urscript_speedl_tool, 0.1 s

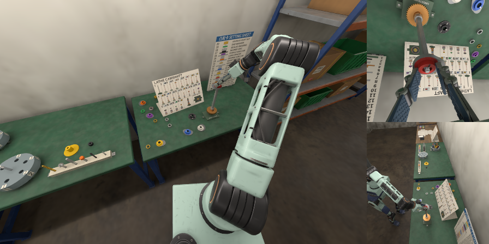R 241 475 718, -45 82 34, -61 0 -80, 35. Base. Camera 803, 0 78 63, 100 0 0

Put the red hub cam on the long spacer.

speedl(in_tool([0.069, -0.006, 0.085, 0.00, 0.00, 0.00]), a=5)
rq_move(255)
set_base([0.000, 0.000, 0.00])
